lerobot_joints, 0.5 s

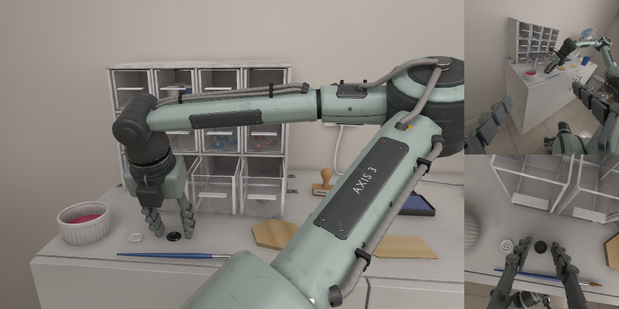R joints 2 114 10 129 93 -82 -93, 434 -400 22, 28 -28 -92, -71 -71 0, 44. L joints 57 30 -12 115 -75 85 12, 465 37 204, 7 -95 -32, -90 -20 40, 116. Torso joints 169. Camera -42 -172 339, 75 -58 -33, -62 -79 -2
{"right_j1.pos": 2.3, "right_j2.pos": 114.3, "right_j3.pos": 9.9, "right_j4.pos": 129.3, "right_j5.pos": 92.8, "right_j6.pos": -82.1, "right_j7.pos": -92.5, "right_grip.pos": 38, "left_j1.pos": 57.4, "left_j2.pos": 30.0, "left_j3.pos": -11.7, "left_j4.pos": 115.0, "left_j5.pos": -74.6, "left_j6.pos": 85.2, "left_j7.pos": 11.9, "left_grip.pos": 100, "t1.pos": 168.8}

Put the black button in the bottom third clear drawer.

{"right_j1.pos": 2.1, "right_j2.pos": 114.3, "right_j3.pos": 10.0, "right_j4.pos": 129.1, "right_j5.pos": 93.1, "right_j6.pos": -82.1, "right_j7.pos": -92.8, "right_grip.pos": 20, "left_j1.pos": 57.4, "left_j2.pos": 30.0, "left_j3.pos": -11.7, "left_j4.pos": 114.9, "left_j5.pos": -74.6, "left_j6.pos": 85.2, "left_j7.pos": 11.9, "left_grip.pos": 100, "t1.pos": 168.6}
